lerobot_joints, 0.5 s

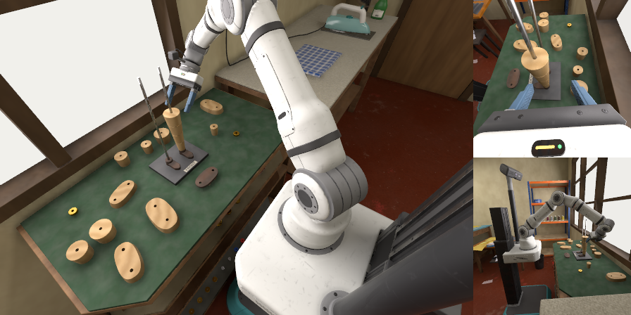R joints 24 46 80 38 83 45, 624 -105 958, -7 71 -70, 99 10 0, 77. Torso joints 481. Base. Camera 47 319 1443, 40 -53 -75, -81 -58 -2
{"j1.pos": 24.3, "j2.pos": 46.0, "j3.pos": 79.8, "j4.pos": 38.3, "j5.pos": 82.9, "j6.pos": 45.0, "grip.pos": 70, "t1.pos": 480.7, "forward.pos": 0.0, "left.pos": 0.0, "turn_left.pos": 0.0}

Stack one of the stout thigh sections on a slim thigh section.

{"j1.pos": 20.9, "j2.pos": 60.1, "j3.pos": 65.9, "j4.pos": 42.1, "j5.pos": 78.0, "j6.pos": 50.2, "grip.pos": 70, "t1.pos": 480.8, "forward.pos": 0.0, "left.pos": 0.0, "turn_left.pos": 0.0}
